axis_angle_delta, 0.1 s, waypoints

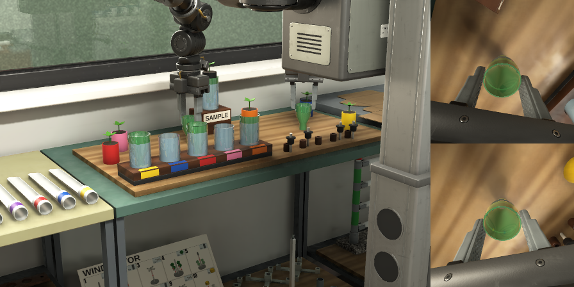R 524 -235 91, 0 0 -100, -70 -71 0, 49. L 598 118 91, 0 0 -100, -97 -26 0, 49. Base. Camera -857 985 518, 80 -52 -29, -55 -84 -1

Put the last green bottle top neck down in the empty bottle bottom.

right position: 0.2 0.7 3.4; rotation: 0.59 -0.06 0.80 0.7; gripper: 4.7
left position: -0.2 0.7 3.4; rotation: -0.08 0.62 0.78 0.5; gripper: 4.7
base: 0.0 0.0 0.0
